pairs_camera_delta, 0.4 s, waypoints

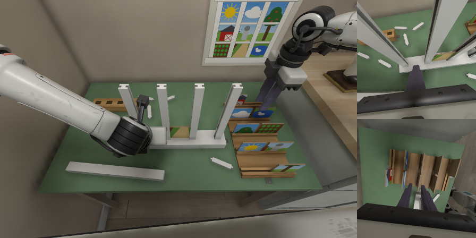R 300 -57 551, -1 60 80, 1 80 -60, 30. L -97 62 551, 0 11 99, 100 -1 0, 0. Base. Head -5 53. Camera 1339, 0 -60 -80

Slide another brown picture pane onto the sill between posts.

R: position x=+77 y=+42 z=+34 rotation rx=-0.2 ry=+0.2 rz=-0.1 | L: position x=-1 y=-23 z=+14 rotation rx=+5.3 ry=-0.3 rz=+0.2 grip=+1 | base forward=+0 left=+0 turn_left=+0.0 | head pan=+0.1 tilt=+0.0
